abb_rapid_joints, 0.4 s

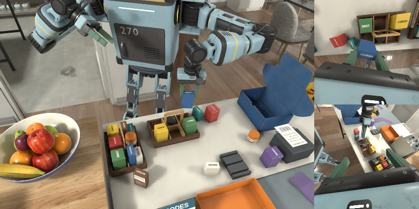R joints 72 35 -35 129 -86 78 -29, 351 -43 394, 8 81 -58, 91 18 38, 110. L joints 92 69 -83 128 -94 90 72, 348 302 194, -1 0 -100, 23 -97 0, 48. Torso joints 501. Base. Camera 1069 342 786, -71 -18 -68, -25 97 1
T_ROB_R: MoveAbsJ [72.4,35.5,-35.4,128.9,-86.2,78.2,-29.0], vmax, fine, tool0;
T_ROB_R: g_MoveTo 110.0;
T_ROB_L: MoveAbsJ [92.2,68.7,-83.5,128.2,-93.7,90.4,72.4], vmax, fine, tool0;
T_ROB_L: g_MoveTo 48.0;
Set_torso [500.9];
Set_base [0.0,0.0,0.0];

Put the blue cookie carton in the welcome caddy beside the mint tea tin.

T_ROB_L: MoveAbsJ [90.1,67.9,-87.9,127.7,-98.2,85.8,88.1], vmax, fine, tool0;
T_ROB_L: g_MoveTo 38.0;
Set_base [0.1,-0.1,0.0];
